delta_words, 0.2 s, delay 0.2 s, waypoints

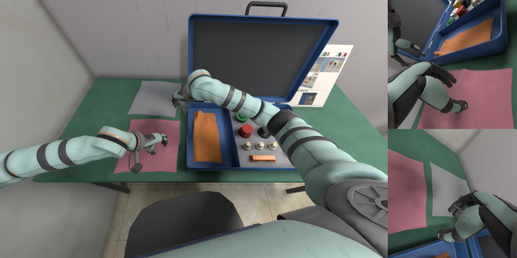R -46 443 387, 1 100 0, -71 0 70, 41, tips 13 13 105, 18 66 105, 4 66 105. L -124 483 211, 0 100 0, -68 0 -74, 41, tips 13 -13 105, 18 -66 105, 4 -66 105. Base. Head -12 49. Camera 1324, 3 85 53, 100 -3 0

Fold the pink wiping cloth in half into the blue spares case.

R left 42 down 13 near 3 ccw 13 close 1t500500500i500500500m500500500 L left 17 down 1 near 17 cw 14 tipright 1 close 1t500500500i500501500m500501500 B500500500
